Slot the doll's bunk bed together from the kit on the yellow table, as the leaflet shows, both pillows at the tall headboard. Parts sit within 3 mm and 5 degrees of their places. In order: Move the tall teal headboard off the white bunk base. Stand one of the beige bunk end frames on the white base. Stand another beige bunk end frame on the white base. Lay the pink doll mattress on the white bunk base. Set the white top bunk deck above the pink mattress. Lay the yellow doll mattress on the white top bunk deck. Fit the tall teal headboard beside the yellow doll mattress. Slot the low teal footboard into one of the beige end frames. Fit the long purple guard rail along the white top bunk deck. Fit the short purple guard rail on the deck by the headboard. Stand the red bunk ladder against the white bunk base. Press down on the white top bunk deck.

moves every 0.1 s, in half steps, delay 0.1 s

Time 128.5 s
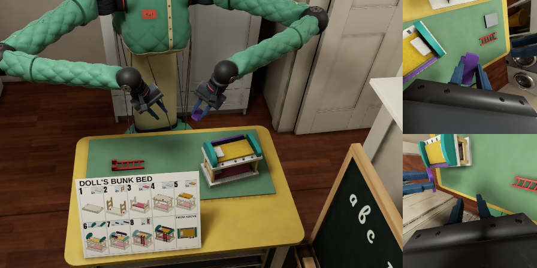C545 R480765537550585514425551459030e329722562 L511766538453587488416460537027e628709631

R608482512519518477500e570530465 L532492496525450535500
R603490515517516480500e567534469 L532506496527454535500
R589502515514514484500e561538474 L532526496524460531500
R572506513510510487500e556530479 L530540496522468525500
R546514510 L522544499514480516500
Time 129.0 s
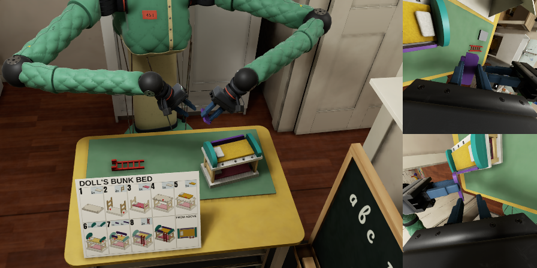C545 R507763540566573518430569479030e345729554 L520769536435574482427433490027e635717643

R525512507501502496500 L514534498505492507500
R511506507 L502520500500498502500
hold
R496498501500500500500
R496498501
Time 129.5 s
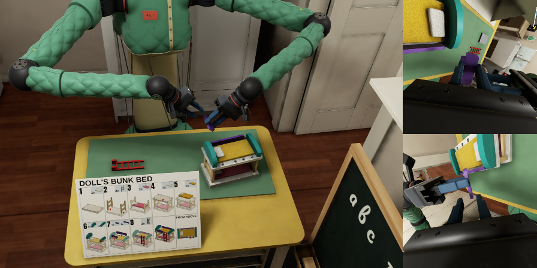C545 R513766541568571519432571481030e350732552 L522775536432571481432429482027e637723646

hold
hold
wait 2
R494496501 L494496503
R492496501
L494496501
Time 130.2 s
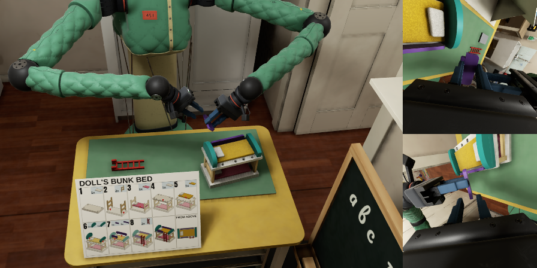C545 R512766541568571519432571482030e350732552 L522775536432571481432429482027e637723646

hold
hold
R511510507
R523524509498500500500
R530530510496500499500
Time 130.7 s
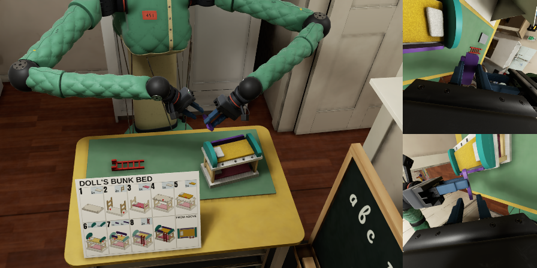C545 R514768542568571519432571481030e351732552 L522775536432571481432429482027e637723646

R530528510
R526526511
R517518508
R509508505
hold
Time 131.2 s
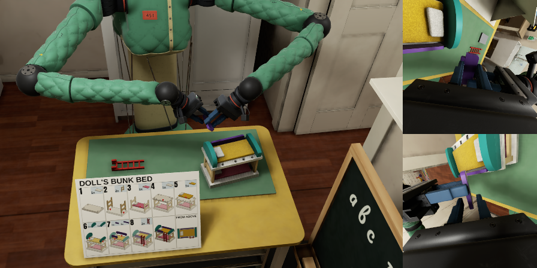C545 R521775543568571518432571480030e357736550 L522775536432571481432429482027e637723646

hold
R496496503500500500470
hold
R498498500
hold
hold
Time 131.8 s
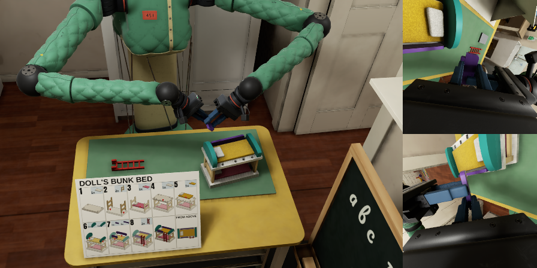C545 R521775543568571518432571480009e358736550 L522775536432571481432429482027e637723646

hold
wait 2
L498496502502500500515
hold
hold
L498498502500500500500
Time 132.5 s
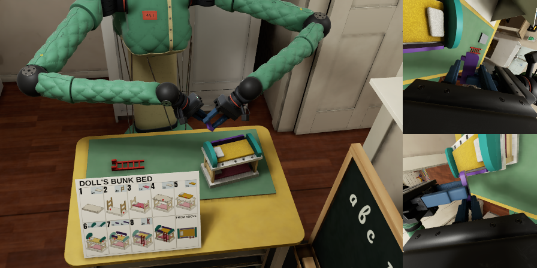C545 R521775543568571518432571480008e358736550 L522775536432571481432429481042e637723646

hold
hold
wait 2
L513480506
L534460514
L562442524499500496500
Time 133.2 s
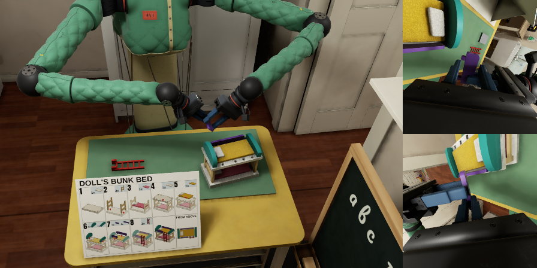C545 R521775543568571518432571480008e358736550 L523774536432571482432429481042e637723647

R500498502498498500500 L579442534503500490500e522468544
R508504487492492503500 L596468554507500477500e523462553
R516510472485486506500 L606498571511500464500e521464556
R525514460473474510500 L611520580512500456500e520466558
R527516458463464513500 L609532580514500454500
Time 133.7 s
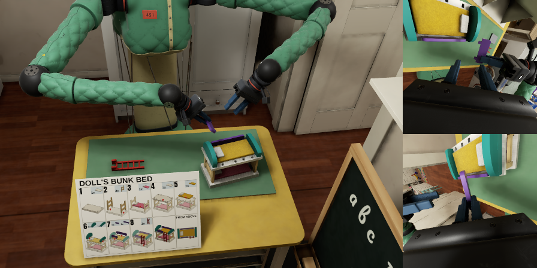C545 R523776540566573518432568473008e361735549 L546765548444581484422442479042e645714663

R525514456460456517500 L608538583514500454500
R523510459460452519500e578470482 L604540583512500454500
R521512463460448519500e584468483 L604544585512500456500
R521512463462446521500 L602542583513502460500
R519512463467446523500 L593540579510500466500
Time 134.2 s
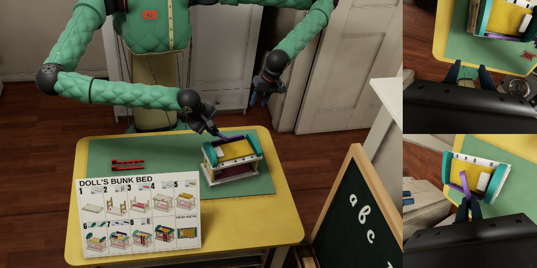C545 R530781528547587513445541427008e379728544 L576776569480598494406480474042e650709682

R520510465469444522500 L584534570507500475500
R518514467473442522500 L561522552504500485500
R518514465475440523500 L541514535503500492500
R516516466479442525500 L518504516
R516520470481442525500
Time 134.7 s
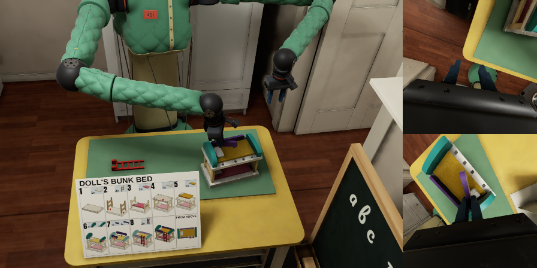C545 R536785519522597507488509401008e400721542 L595784584499600499404499474042e652713697

R515524474485446522500
R513526476488454520500 L496496503
R506530485494470513500
R501530494497484506500
R498518500498494502500
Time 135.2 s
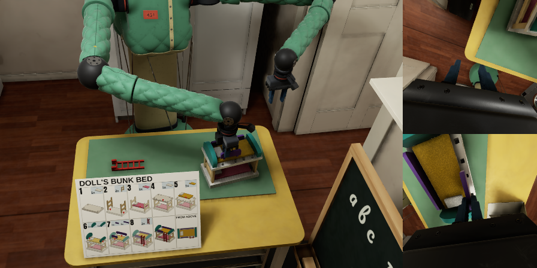C545 R540793511502600501531500405008e417719543 L596784585500600500404500474042e652713698

R498504500
hold
R498496502500500500500
R498496502
hold
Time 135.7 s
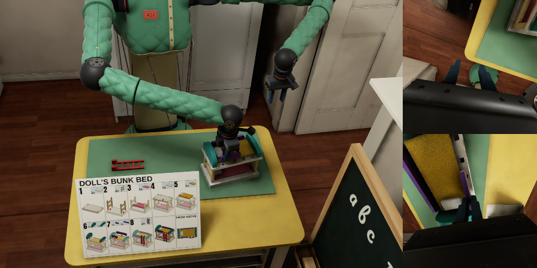C545 R541796511500600500534500406008e418721543 L596784585500600500404500474042e652713698

hold
hold
R496500501
R496504501498498502500
R494506501
R496506501500500502500
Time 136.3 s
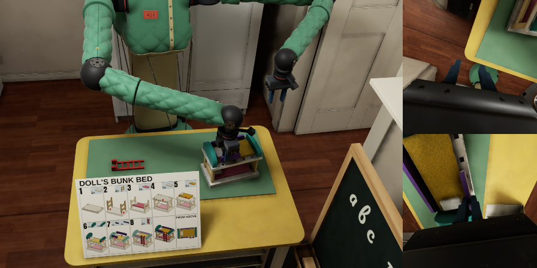C545 R540797511499600499534500406008e418721543 L596784585500600500404500474042e652713698

R496508501
R496508501
R496508503
R498508502
R498508502
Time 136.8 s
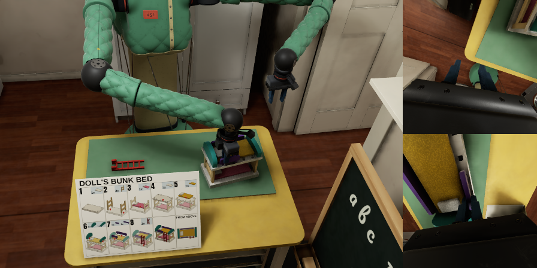C545 R540800511499600500534500406008e419722543 L596784585500600500404500474042e652713698

R498508502
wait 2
R496498503
hold
R496498503500500500511
hold
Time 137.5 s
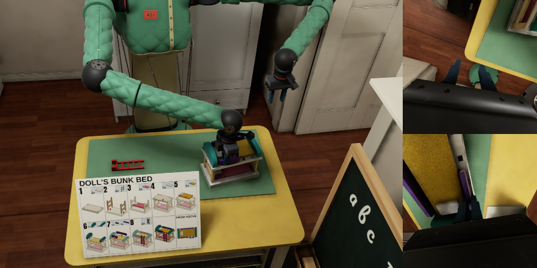C545 R540801511499600500534500406008e419723543 L596784585500600500404500474042e652713698

hold
hold
hold
hold
R498474502
R494448503
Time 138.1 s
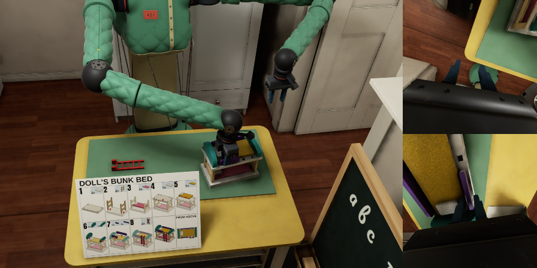C545 R540801511499600500534500406019e419723543 L596784585500600500404500474042e652713698

R474430505499500496500
R448430507501502492500e445474493
R415454511502504484500e402490491
R389488517503504479506 Le498496484
R375510518505506479500
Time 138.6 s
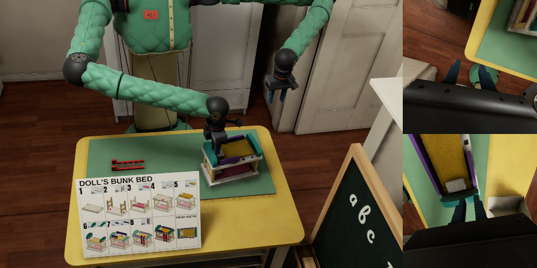C545 R527788513507600500532498405019e404716542 L596784585500600500404499474042e652713698

R377516518505506477500
R377524518505506477500
R381524518505504479500
R382526520505504479500
R382528520505506477500e366542552
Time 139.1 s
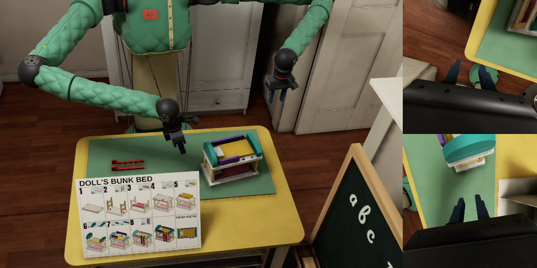C545 R495793517527596503527495404025e362724547 L596784585500600500404500474042e652712698

R380530520507506477500e373538559
R378532520507504479500e376536567
R380532520507504479500e384532572
R386534519507504477500e391528577
R386536519505504477500
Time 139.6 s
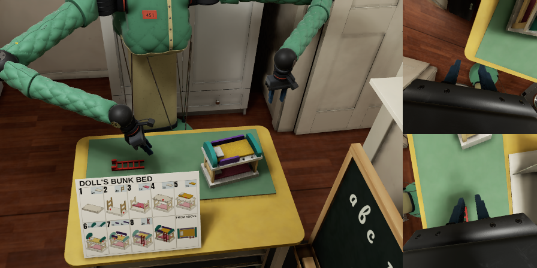C545 R463802523546588506521496402025e325733565 L596784585500600500404500474042e652712698

R384538519505504479500
R382540520507504479500
R386540519507504477500
R388544521507504477500
R390548521507504477500
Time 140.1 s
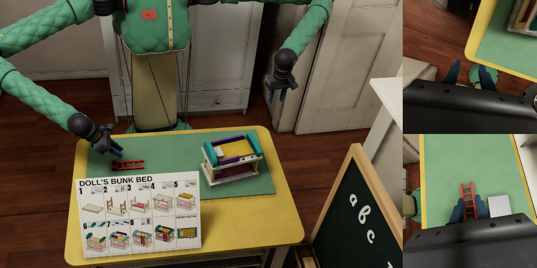C545 R432813528564576508517497401025e298738590 L596784585500600500404500474042e652712698

R406548520507504479500e459506558
R426548518506504483500
R460544515504502487500
R495532511
R505518507
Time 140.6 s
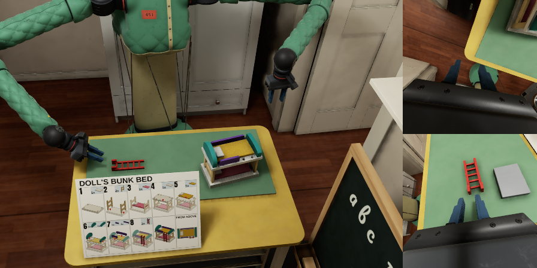C545 R413826532576565510514500401025e287739606 L596784585500600500404500474042e652712698

R503504504500500500500
hold
hold
hold
hold
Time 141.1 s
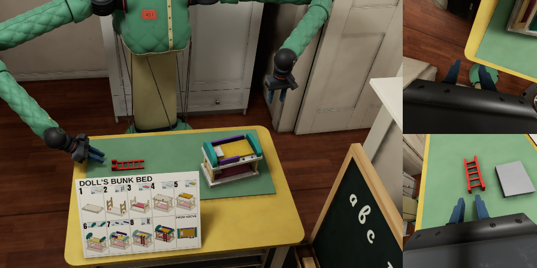C545 R414828533576565510514500401025e287740606 L596784585500600500404500474042e652712698

hold
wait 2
R503496504
R504496503
hold
hold
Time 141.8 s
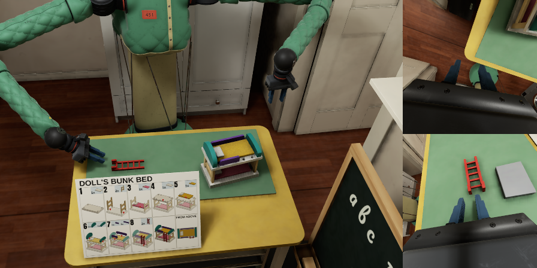C545 R414827533576565510514500401025e287741606 L596784585500600500404500474042e652712698

hold
R519512504
R537526505502500498500
R543532506
R533526506500500500500
R519514506
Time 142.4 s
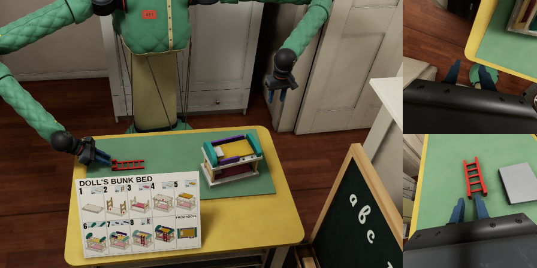C545 R421832533576564511514501401025e291745602 L596784585500600500404500474042e652712698

hold
hold
R498496500500500500475
hold
hold
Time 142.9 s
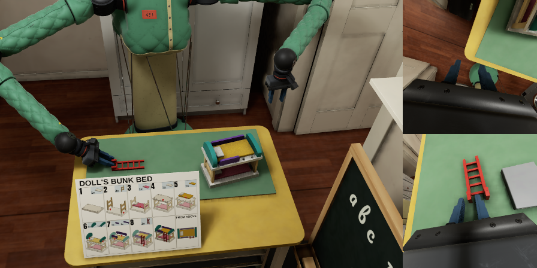C545 R423834534576564511514500401025e292746601 L596784585500600500404500474042e652712698

hold
hold
hold
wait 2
R500474502
R500446502
